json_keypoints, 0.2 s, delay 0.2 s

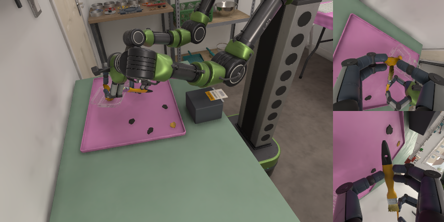R 617 168 918, -13 86 -50, -62 32 71, 15, tips 0 -16 129, 12 16 130, -12 16 130. L 741 250 1011, 48 -37 -79, 15 -86 49, 17, tips 0 25 130, 12 -10 131, -12 -9 131. Base. Camera 663 900 1411, -14 -75 -64, -97 25 -7
{"right": {"points": [632.3, 65.3, 977.4, 627.5, 162.5, 905.1, 605.7, 173.8, 930.2], "thumb": [0.0, -16.3, 128.6], "index": [11.5, 16.0, 129.9], "middle": [-11.5, 15.6, 130.0]}, "left": {"points": [682.7, 293.7, 1106.3, 743.6, 233.6, 1020.2, 737.8, 265.6, 1001.9], "thumb": [0.0, 24.6, 129.7], "index": [11.5, -10.1, 131.1], "middle": [-11.5, -9.4, 131.4]}, "base": [0.0, 0.0, 0.000]}

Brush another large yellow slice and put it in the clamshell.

{"right": {"points": [579.4, -23.0, 1048.0, 593.3, 81.2, 989.3, 584.8, 89.5, 1005.5], "thumb": [0.0, -4.5, 122.0], "index": [11.5, 5.8, 124.8], "middle": [-11.5, 6.5, 124.9]}, "left": {"points": [718.3, 180.2, 1074.2, 752.8, 148.9, 963.1, 745.8, 169.5, 957.4], "thumb": [0.0, 17.6, 126.6], "index": [11.5, -5.5, 128.4], "middle": [-11.5, -5.0, 128.5]}, "base": [-0.2, 0.0, 0.000]}
